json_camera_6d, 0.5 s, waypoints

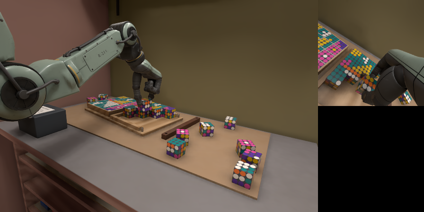R -54 -23 746, -4 96 29, 66 -19 73, 21, tips 20 28 149, 20 82 150, 8 54 76, -13 51 68. Base. Camera 296, 4 -96 -28
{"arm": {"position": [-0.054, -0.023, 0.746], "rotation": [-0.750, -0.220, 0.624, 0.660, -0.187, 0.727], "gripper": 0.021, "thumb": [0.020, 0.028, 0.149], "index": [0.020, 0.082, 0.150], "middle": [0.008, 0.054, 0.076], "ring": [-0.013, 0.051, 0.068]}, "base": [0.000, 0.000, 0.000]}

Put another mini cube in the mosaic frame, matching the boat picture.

{"arm": {"position": [-0.055, -0.012, 0.749], "rotation": [-0.741, -0.217, 0.635, 0.669, -0.173, 0.722], "gripper": 0.006, "thumb": [0.021, 0.039, 0.146], "index": [0.022, 0.070, 0.147], "middle": [0.008, 0.054, 0.076], "ring": [-0.013, 0.051, 0.068]}, "base": [0.000, 0.000, 0.000]}
